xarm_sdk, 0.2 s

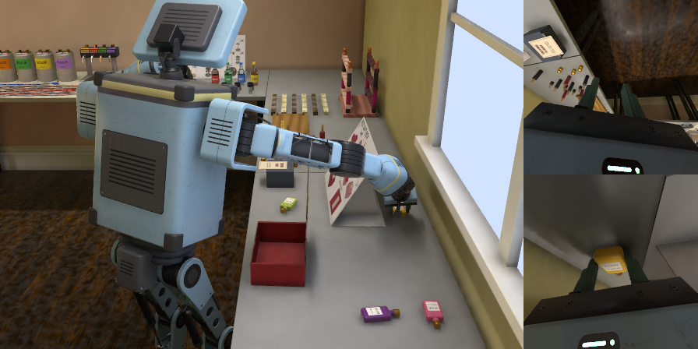R 618 -530 22, 56 16 -81, -43 89 -12, 48. L 485 279 323, 38 2 -92, -5 100 0, 40. Base. Camera -1182 -1086 1010, 77 49 -42, 53 -85 -2
right.set_servo_cartesian([618.1, -530.4, 21.7, -171.4, 34.7, -149.1])
right.set_gripper_position(367)
left.set_servo_cartesian([484.9, 278.7, 322.6, -179.8, 22.4, -176.9])
left.set_gripper_position(312)
base.move(0.0, 0.0, 0.0)

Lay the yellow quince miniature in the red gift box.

right.set_servo_cartesian([618.2, -530.7, 21.7, -171.4, 34.7, -149.1])
right.set_gripper_position(291)
left.set_servo_cartesian([485.0, 278.6, 322.7, -179.8, 22.4, -176.9])
base.move(0.1, 0.1, 0.0)
